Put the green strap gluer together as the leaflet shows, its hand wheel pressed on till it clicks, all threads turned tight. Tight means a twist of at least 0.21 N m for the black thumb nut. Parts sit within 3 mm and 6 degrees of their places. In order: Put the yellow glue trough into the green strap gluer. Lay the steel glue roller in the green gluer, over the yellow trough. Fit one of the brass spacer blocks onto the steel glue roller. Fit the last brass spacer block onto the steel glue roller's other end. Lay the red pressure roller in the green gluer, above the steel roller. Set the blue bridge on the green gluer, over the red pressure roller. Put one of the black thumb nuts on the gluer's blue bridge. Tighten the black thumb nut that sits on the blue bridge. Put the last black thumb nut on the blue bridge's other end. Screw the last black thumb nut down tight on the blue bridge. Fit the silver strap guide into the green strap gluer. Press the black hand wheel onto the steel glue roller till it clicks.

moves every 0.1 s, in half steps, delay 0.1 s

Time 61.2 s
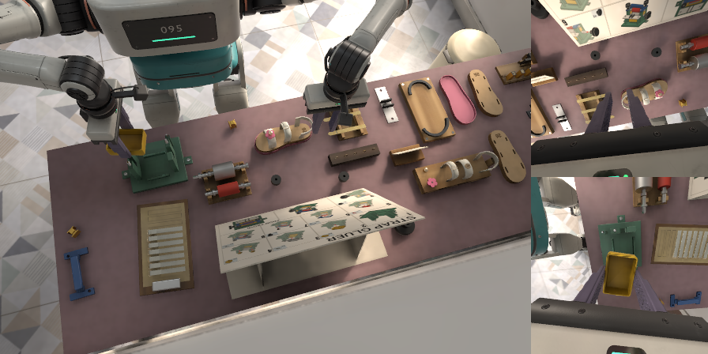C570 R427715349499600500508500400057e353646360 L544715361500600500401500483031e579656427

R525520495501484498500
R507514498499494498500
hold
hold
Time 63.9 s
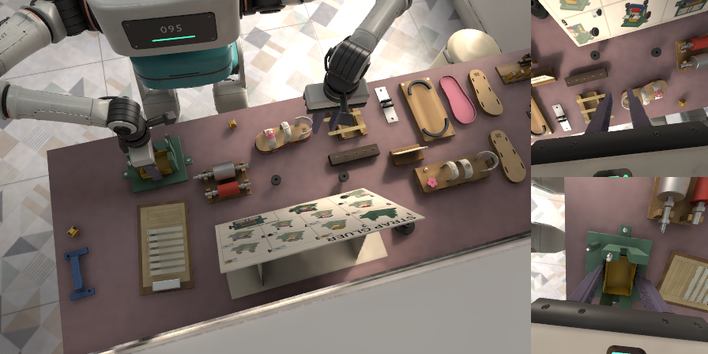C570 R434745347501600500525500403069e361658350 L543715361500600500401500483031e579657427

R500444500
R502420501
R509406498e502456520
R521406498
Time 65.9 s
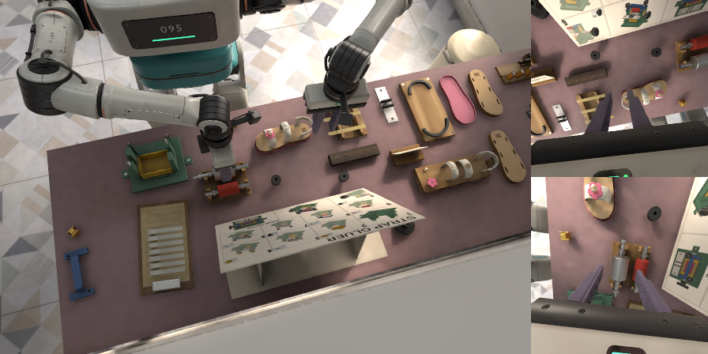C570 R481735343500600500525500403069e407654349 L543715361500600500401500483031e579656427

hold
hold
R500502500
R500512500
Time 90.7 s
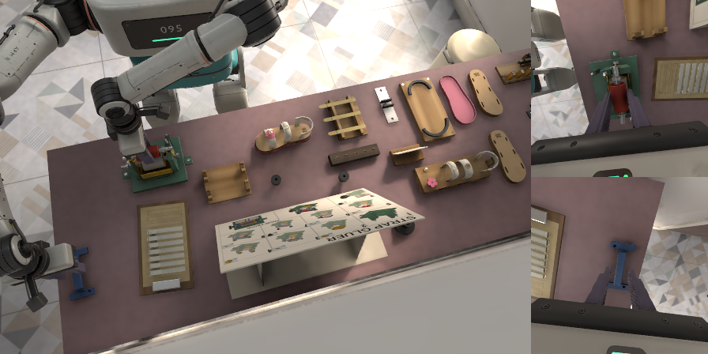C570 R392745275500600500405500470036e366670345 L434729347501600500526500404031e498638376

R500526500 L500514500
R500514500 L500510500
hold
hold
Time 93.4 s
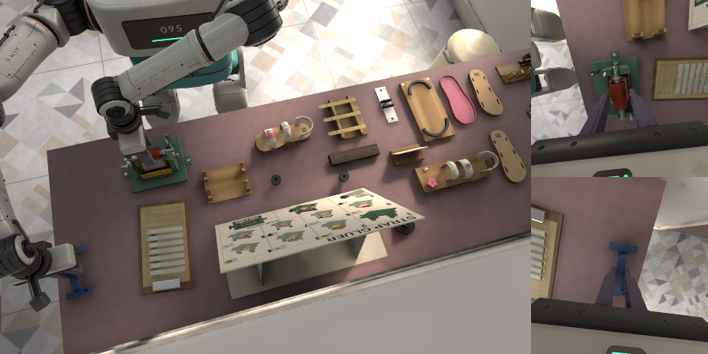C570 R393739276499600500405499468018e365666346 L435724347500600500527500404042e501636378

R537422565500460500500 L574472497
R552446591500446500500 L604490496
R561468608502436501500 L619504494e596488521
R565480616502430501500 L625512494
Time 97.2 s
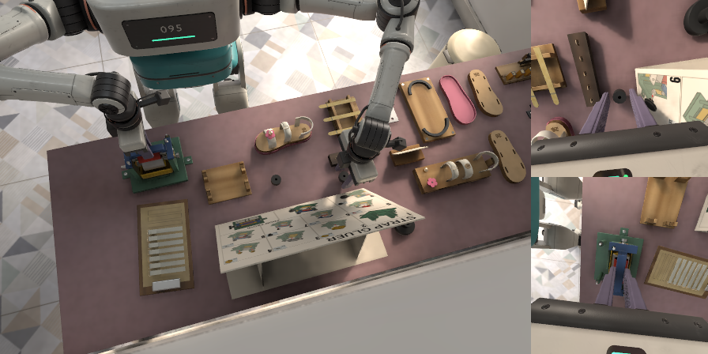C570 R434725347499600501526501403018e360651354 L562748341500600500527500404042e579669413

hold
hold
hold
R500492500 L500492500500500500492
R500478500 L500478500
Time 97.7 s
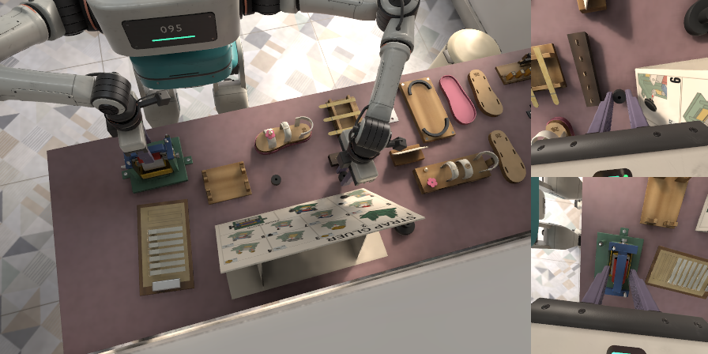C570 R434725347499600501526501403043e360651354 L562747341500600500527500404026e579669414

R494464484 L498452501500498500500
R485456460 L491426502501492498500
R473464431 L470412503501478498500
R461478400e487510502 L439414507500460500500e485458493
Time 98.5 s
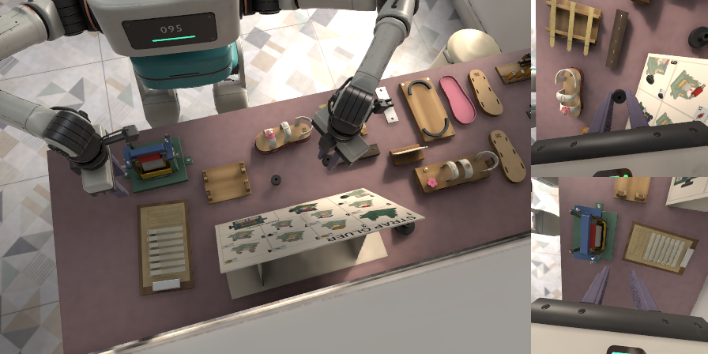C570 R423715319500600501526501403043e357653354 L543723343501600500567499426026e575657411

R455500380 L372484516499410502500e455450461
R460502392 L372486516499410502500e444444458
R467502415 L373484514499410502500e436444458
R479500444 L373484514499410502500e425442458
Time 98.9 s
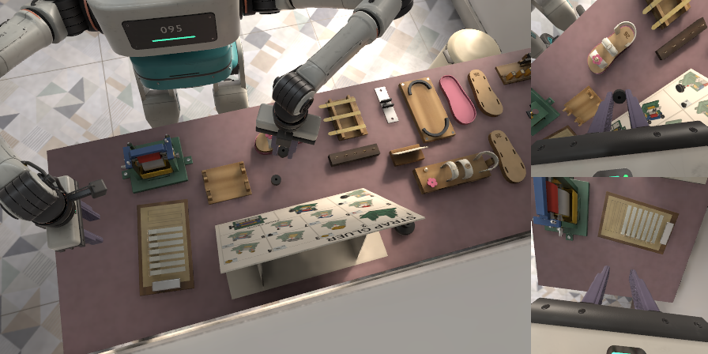C570 R412715291501600501525501403043e367658348 L512718347501600500600499493026e561643400

R490500470 L370484515499410502500e415442462
R498500487 L370484515499410502500e405444467
R499500496 L373484514499410502500e399446476
L373484514499410502500
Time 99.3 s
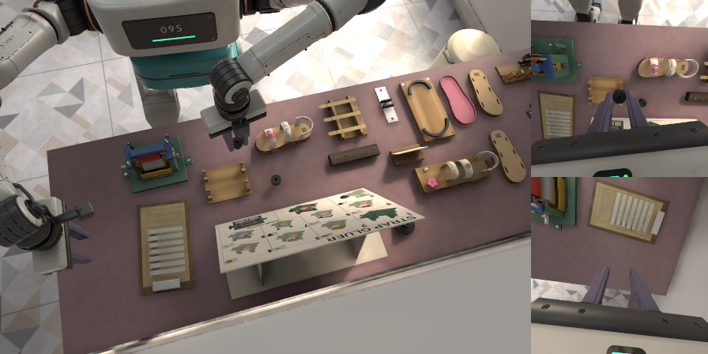C570 R410715285500600501526501403043e370658347 L487715350501600500586499551026e545633394

L373484514498412501500
L374486514498414501500
L388492512499422504500
L412504509499436504500
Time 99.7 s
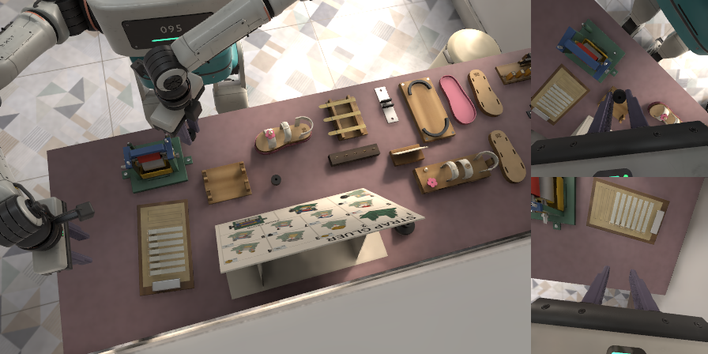C570 R409715285500600500526500403043e370658347 L456712354502600500529500596026e514622391

L442514505499458502500
L472522502499480502500
L492520500
hold
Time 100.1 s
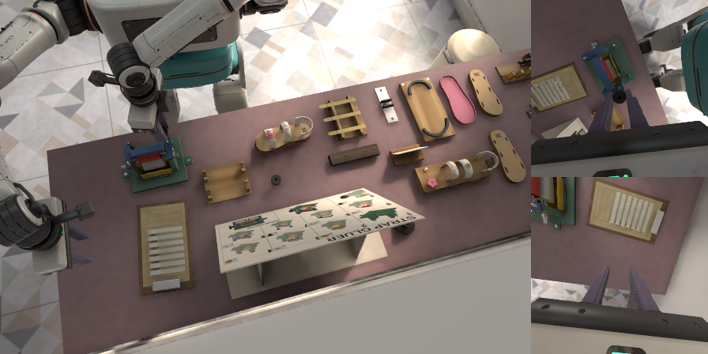C570 R409715285500600500526500403043e370658347 L445714355501600500503500600026e506622391

hold
L500498500500500500500
L500500500
L500504500
L501510498
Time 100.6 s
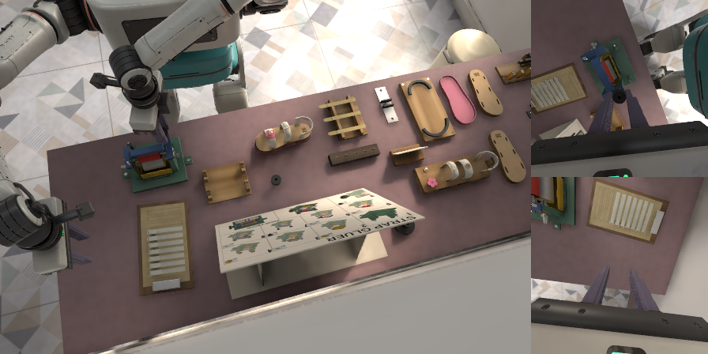C570 R410715285500600500526500403043e369658347 L445716355500600500502500600026e506622391

L501514498
L500514500
L500512500
L500512500
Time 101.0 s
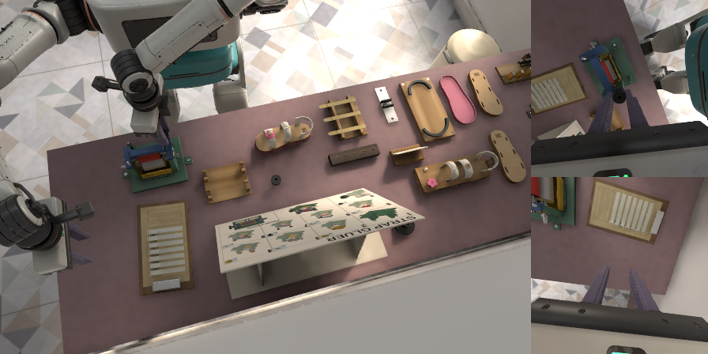C570 R410715285500600500526500403043e369658347 L445718355500600500503500600026e505623390

L500510500
hold
hold
L498500499500548500500
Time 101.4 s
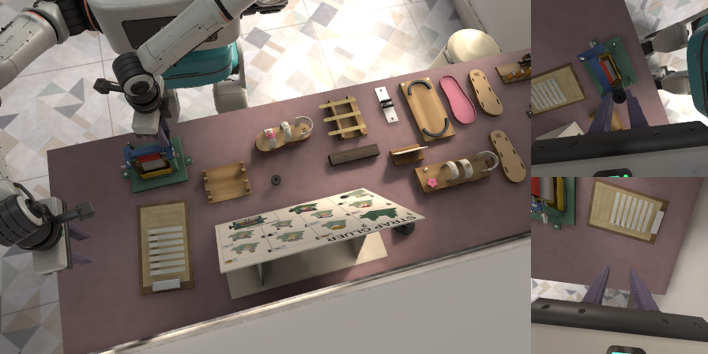C570 R410715285500600500526500403043e369658347 L445720355500600500503500600026e505623390

L498500499500594500500
L498500499502610501500
L498500499502612501500
L500502500502612501500
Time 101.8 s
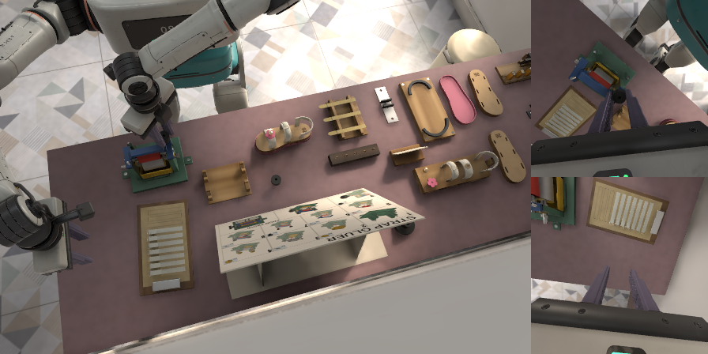C570 R410715285500600500526500403043e369658347 L445720355500600500564500577026e511630383

L500502500500612500500
L500502500500612500500e516532476
L499502502502612501500
L499502502501612498500
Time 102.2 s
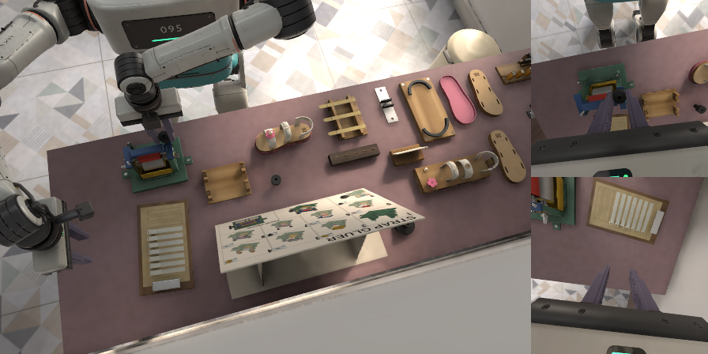C570 R410715285500600500526500403043e369658347 L445720355500600499600500501026e515637377

L499502502501612498500
L500502500502612499500
L500502500502612501500e507530483
L500502500500612500504
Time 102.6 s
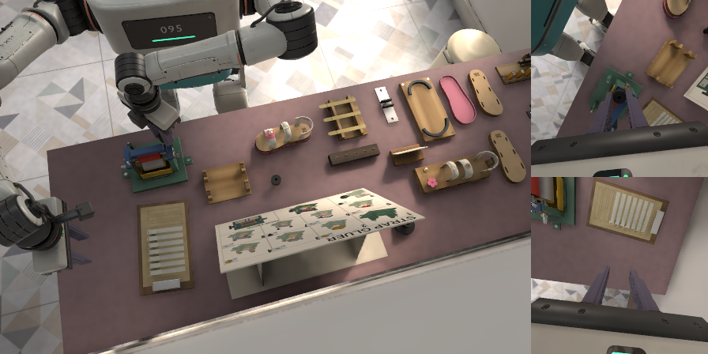C570 R410715285500600500526500403043e369658347 L445720355500600500574500433026e517644373

L502502501500612500500
L502502501500612500500
L502502501500612500500
L502502501501612498500
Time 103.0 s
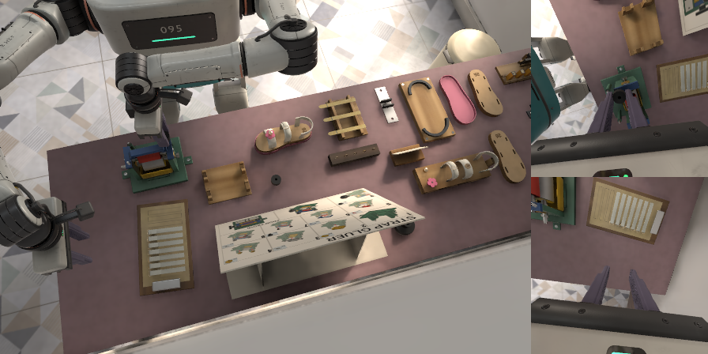C570 R409715285500600500526500403043e370658347 L445720355499600500487500401026e519652369

L502502501501612498500
L502502499500612500500e498520491
L501502498500612500500
R500502500 L501502498501612498500
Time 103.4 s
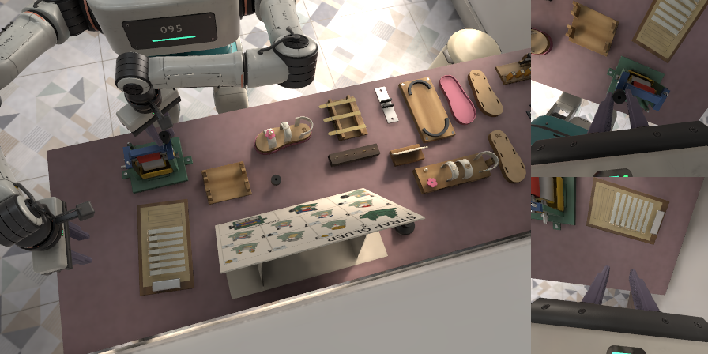C570 R410715285500600500526500403043e370658347 L445720355499600500416499445026e519657367

L501502498501612498500
L501502498500612500500
L501502498500612500500
L501502498500612500500
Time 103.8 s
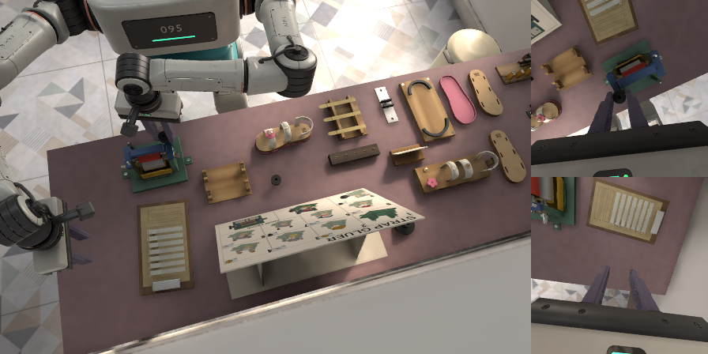C570 R410715285500600500526500403043e369658347 L445720355500600500404500527026e519663365

L501502498500604500500
L499502498500564500500
L498502499500522500500
hold
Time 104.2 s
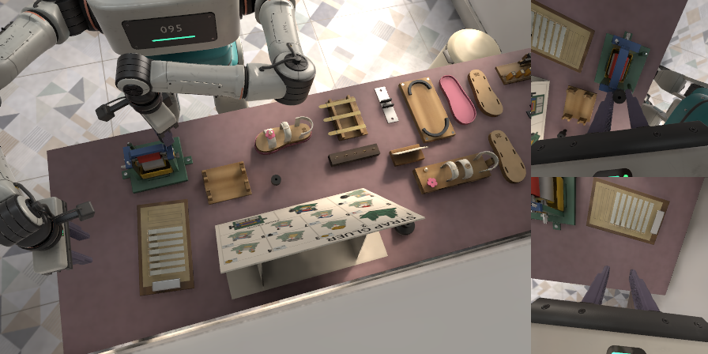C570 R410715285500600500526500403043e369658347 L445720355500600500436500577026e518666364

hold
L498502499500494500510
L498502499500480500508
L498502499500442500500e501482504
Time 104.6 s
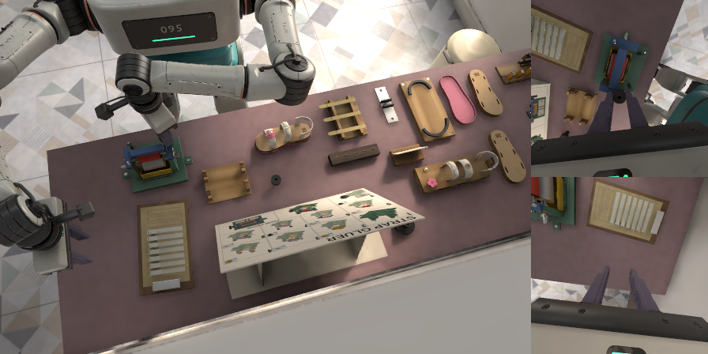C570 R410715285500600500526500403043e369658347 L445720355500600500434500575026e518666364

L498502499500402500500
L500498500500384500500
L500498500500382500500
L500500500500382500500
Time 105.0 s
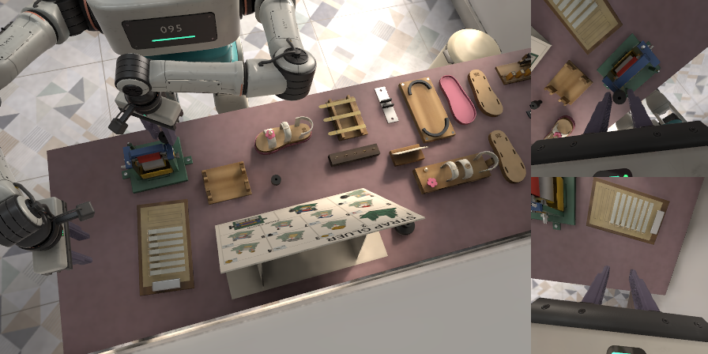C570 R410715285500600500526500403043e369658347 L445720355500600500401500512034e519661365

L500500500500382500500e503472509
L500500500499382502500
L500500500500384500500
L500500500500384500500
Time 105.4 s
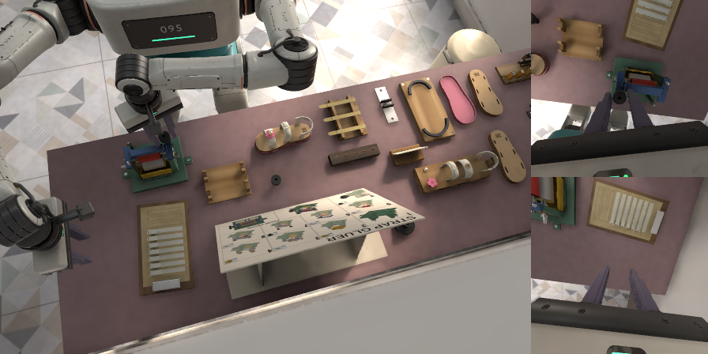C570 R410715285500600500526500403043e369658347 L445720355500600500421500438034e519656367

R500500500 L498498499500382500500
L500498500500382500500e497466516
L500500500500382500500
L500500500500382500500
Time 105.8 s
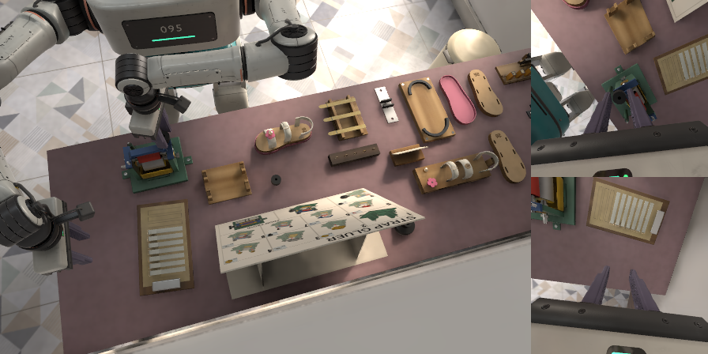C570 R410715285500600500526500403043e369658347 L445720355500600500499500400034e518650369

L500500500498384499500
L500500500498384499500
L500500500499382502500e491462522
L500500500499382502500
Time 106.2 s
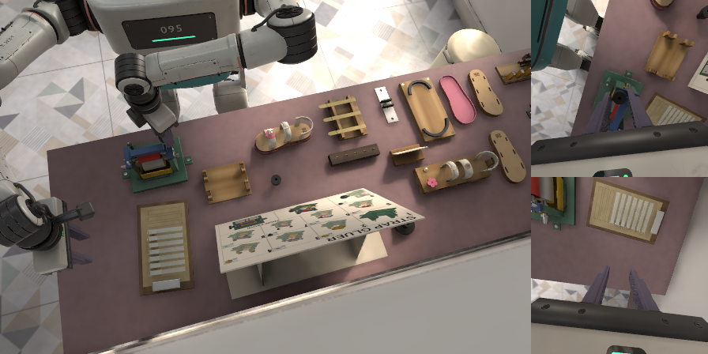C570 R410715285500600500526500403043e369658347 L445720355500600500584500446034e517641374

L500498500500384500500
L500500500500384500500
L500500500500382500500
L500500500500382500500
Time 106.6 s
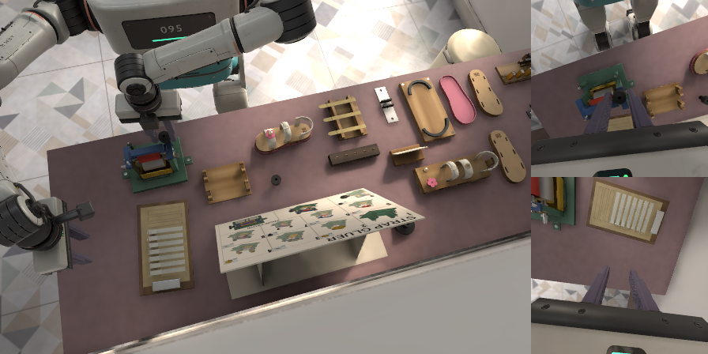C570 R410715285500600500526500403043e369658347 L445720355500600500595500532034e513634380

L500498500500384500500e473460534
L500498500500384500500
L500500500500390500500
L500500500500432500500
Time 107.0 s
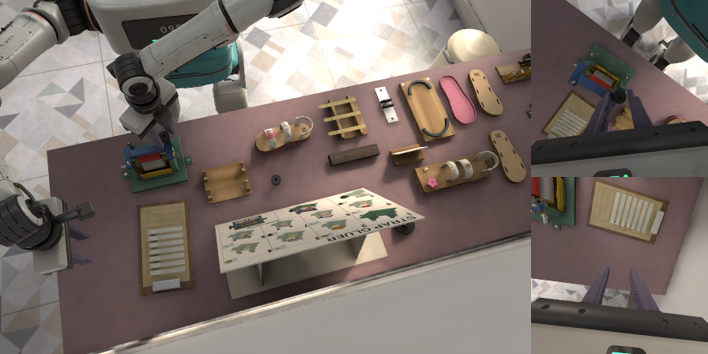C570 R410715285500600500526500403043e369658347 L445720355500600500534500594034e507626387

L500500500500478500500
hold
hold
L500500500500506500487
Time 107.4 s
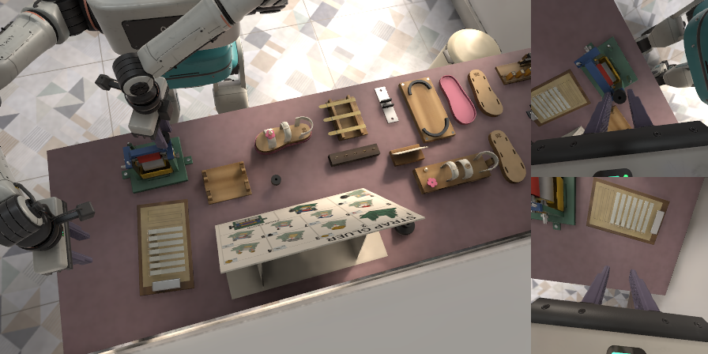C570 R410715285500600500526500403043e369658347 L445720355500600500515500599034e506625388

L500500500500518500500
L500500500500554500500
L500500500500592500500
L500500500500608500500
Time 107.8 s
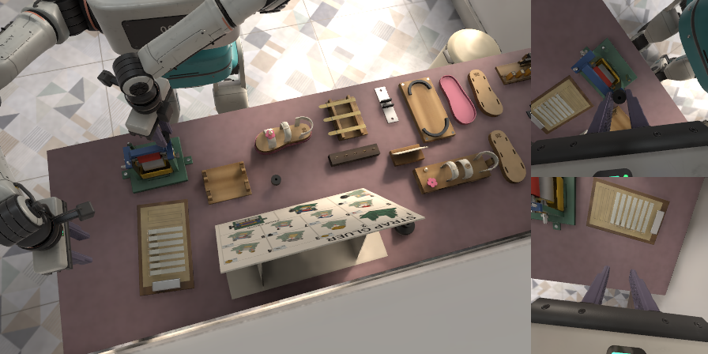C570 R410715285500600500526500403043e369658347 L445720355500600500543500590027e510628384

L500500500500608500492
L500500500500608500500
L500500500500608500500
L500500500500608500500
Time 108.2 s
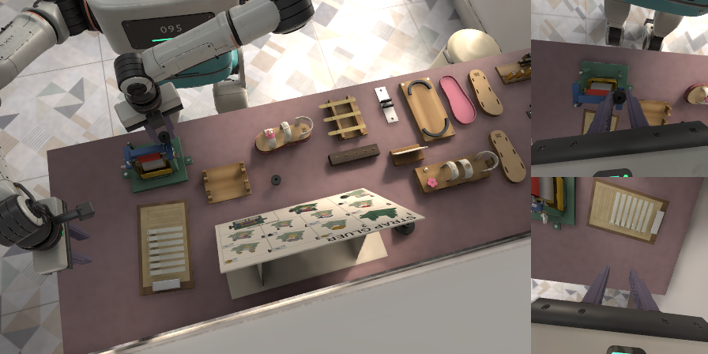C570 R410715285500600500526500403043e369658347 L445720355500600500596500528027e515636378

L500500500500610500500
L500500500500610500500e510530482
L500500500500608500500
L500500500500608500500
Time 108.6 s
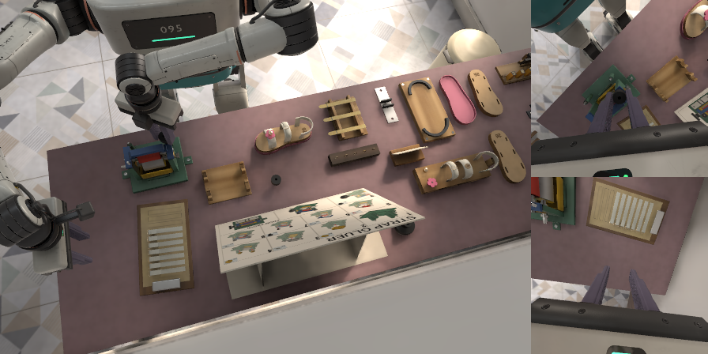C570 R410715285500600500526500403043e369658347 L445720355500600500590500457027e517641374

L502500501500610500500
L502500501500610500500
L502500501501608498500
L502500501501608498500e501522490
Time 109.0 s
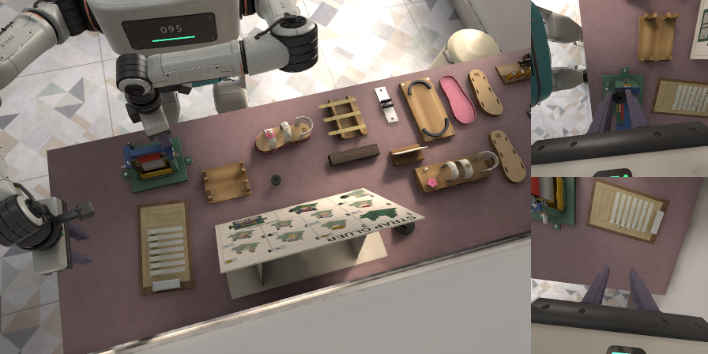C570 R410715285500600500526500403043e369658347 L445720355500600500519500402027e519651369

L500500500500610500500
L500500500500610500500
L500500500500608500500
L500500500500608500500
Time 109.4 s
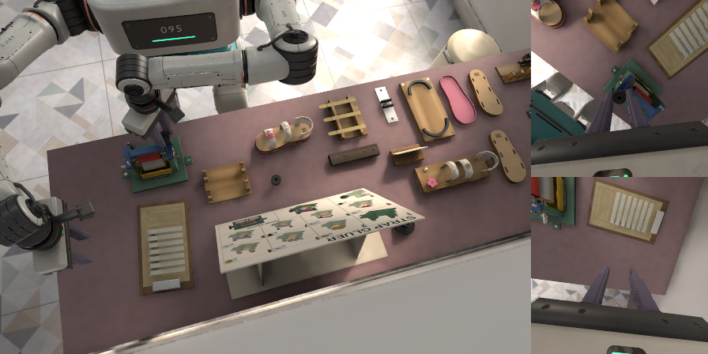C570 R410715285500600500526500403043e370658347 L445720355500600500440500420027e519656367

L500500500500610500500
L500500500500610500500e500516494
L500500500500608500500
L500500500500608500500
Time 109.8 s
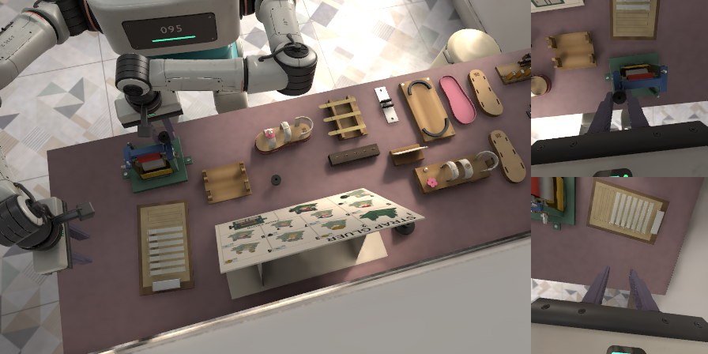C570 R410715285500600500526500403043e369658347 L445720355500600500400500491027e519661365

L500500500500610500500
L500500500500610500500
L500500500500602500500
L500500500500562500500
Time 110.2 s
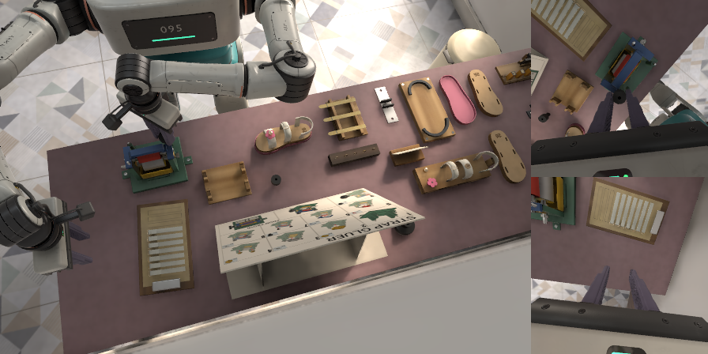C570 R410715285500600500526500403043e369658347 L445720355500600500426500567027e518666364

L500500500500522500500
hold
hold
L500500500500494500510
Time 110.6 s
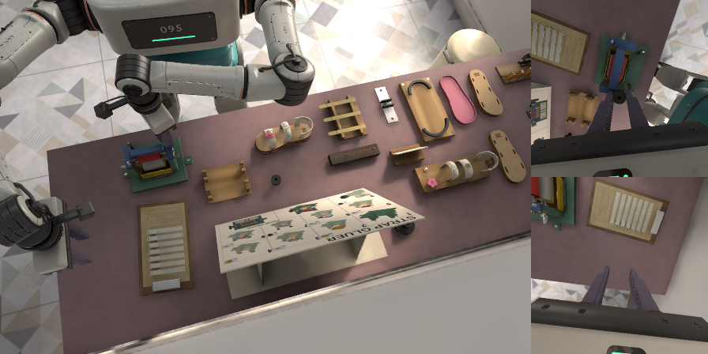C570 R410715285500600500526500403043e369658347 L445720355500600500440500580027e518666364

L500500500500482500507
L500500500500446500500
L500500500500408500500e500476506
L500500500500392500500
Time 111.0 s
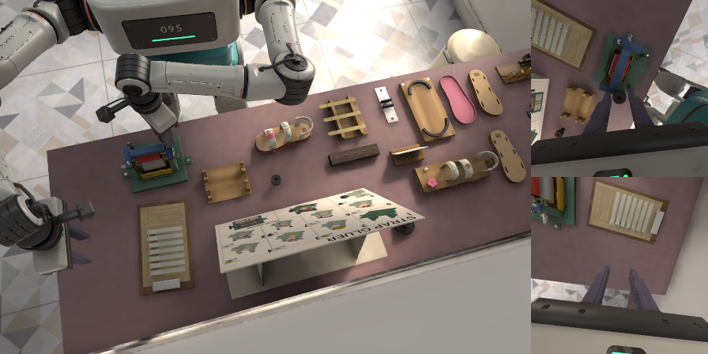C570 R410715285500600500526500403043e369658347 L445720355500600500425500566037e518665364

L500500500500392500500
L500500500500392500500
L500500500500390500500
L500500500500390500500
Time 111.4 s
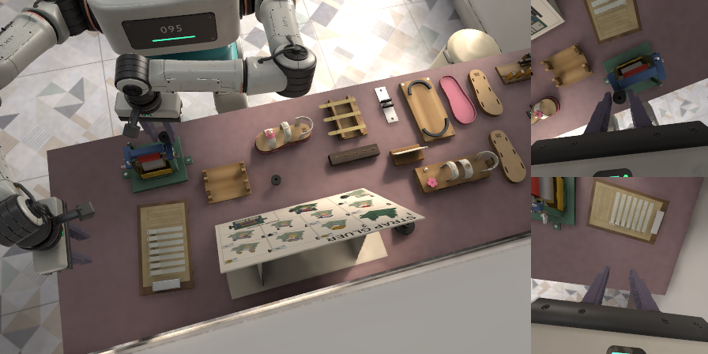C570 R410715285500600500526500403043e369658347 L445721355500600500401500490034e519660366

L500500500500392500500
L500500500500392500500e503472511
L500500500500390500500
L500500500498390499500
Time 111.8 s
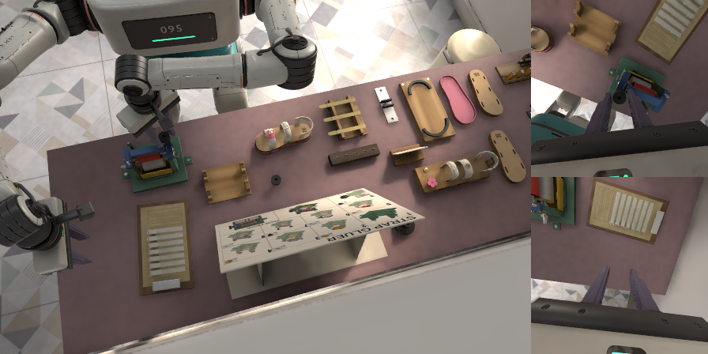C570 R410715285500600500526500403043e369658347 L445721355500600501441501419034e519655367

L500500500498392499500
L500500500499392502500
L500500500499390502500
L502500501500390500500e495466517
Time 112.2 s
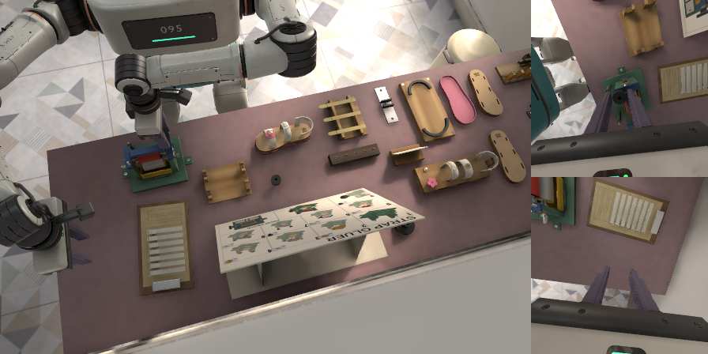C570 R410715285500600500526500403043e370658347 L445721355500600500530500405034e518648371

L500498500500392500500
L498498499500392500500
L500500500500392500500
L500500500500390500500
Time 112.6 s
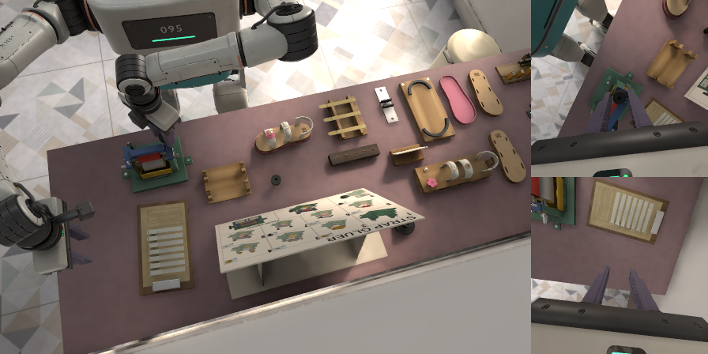C570 R410715285500600500526500403043e370658347 L445720355500600500591500458034e516641374

L500500500500390500500
L500500500498392499500e484462526
L500500500498392499500
L500500500500392500500
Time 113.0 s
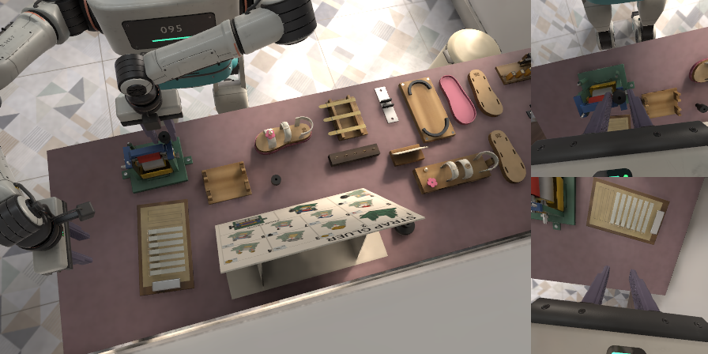C570 R410715285500600500526500403043e370658347 L445721355500600500592500540034e513633380

L500500500500392500500
L500500500500390500500
L500498500500398500500
L500498500500438500500
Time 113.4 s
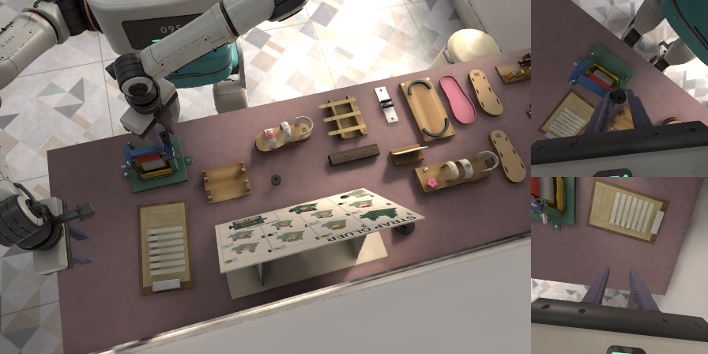C570 R410715285500600500526500403043e370658347 L445721355500600500542500591034e510628384

hold
L500502500500498500500
hold
hold
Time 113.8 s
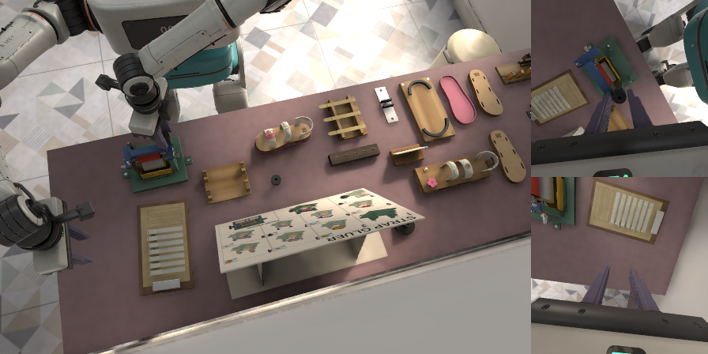C570 R410715285500600500526500403043e370658347 L445720355500600500515500599034e508626387

L500500500500506500487
L500500500500518500500
L500500500500554500500
L500500500500592500500
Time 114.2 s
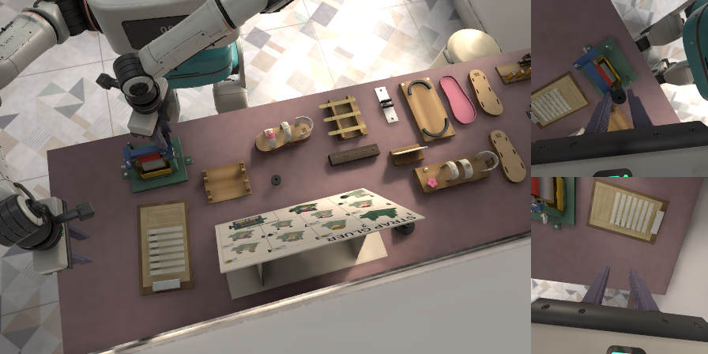C570 R410715285500600500526500403043e369658347 L445721355500600500527500596032e509628385

L500500500500608500500
L500500500500608500500e522530475
L500500500502608501493
L500500500502610501500
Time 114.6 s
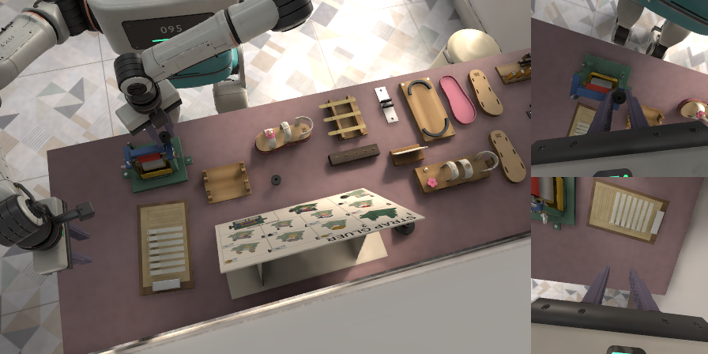C570 R410715285500600500526500403043e369658347 L445721355500600500588500548026e514635379

L500500500500610500500
L500500500500610500500
L502500501502610501500e510530480
L502500501500608500500
